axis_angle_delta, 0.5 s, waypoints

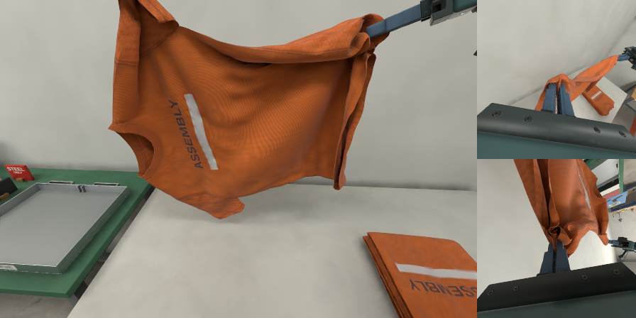R 566 -225 1433, 54 75 -38, -81 58 1, 4. L 561 244 1503, 63 -65 -42, -71 -70 0, 5. Base. Head 3 30. Camera 121 4 1410, 86 5 -50, 5 -100 0

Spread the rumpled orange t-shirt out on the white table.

right position: -0.1 0.1 0.1; rotation: 0.15 -0.88 0.44 0.1; gripper: 0.0
left position: -0.1 0.1 0.0; rotation: -0.67 -0.61 -0.43 0.1; gripper: 0.0
base: 0.0 0.0 0.0
